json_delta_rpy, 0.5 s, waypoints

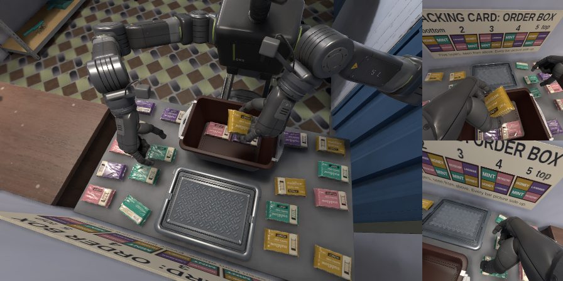R 631 -187 173, -13 40 -90, 98 -10 -19, 46, tips 15 5 124, 15 88 126, 6 44 74, -10 40 66, -22 39 59. L 532 33 246, -15 -58 -80, -95 -15 29, 35, tips 15 -12 124, 15 -79 125, 6 -45 62, -10 -42 56, -22 -42 51. Base. Camera 782 39 666, -40 -15 -90, -27 96 -4

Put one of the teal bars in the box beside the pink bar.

{"right": {"position": {"x": 52.3, "y": -74.6, "z": -92.7}, "rotation": {"roll": -23.4, "pitch": -7.4, "yaw": 11.2}, "thumb": {"thumb_x": 0.0, "thumb_y": -0.3, "thumb_z": 0.0}, "index": {"index_x": 0.0, "index_y": 0.3, "index_z": 0.0}, "middle": {"middle_x": 0.0, "middle_y": 0.0, "middle_z": -0.8}, "little": {"little_x": -0.1, "little_y": 0.1, "little_z": 0.5}}, "left": {"position": {"x": -10.1, "y": 14.0, "z": -59.4}, "rotation": {"roll": 33.9, "pitch": -8.3, "yaw": -15.7}, "grip": 0.20, "thumb": {"thumb_x": 2.5, "thumb_y": -27.6, "thumb_z": -5.1}, "index": {"index_x": 2.7, "index_y": 26.7, "index_z": -6.0}, "middle": {"middle_x": 0.0, "middle_y": 0.8, "middle_z": 0.5}, "ring": {"ring_x": -0.5, "ring_y": 0.5, "ring_z": 0.7}, "little": {"little_x": 0.3, "little_y": 0.0, "little_z": -0.1}}, "base": {"forward": 0.0, "left": 0.1, "turn_left": 0.0}}
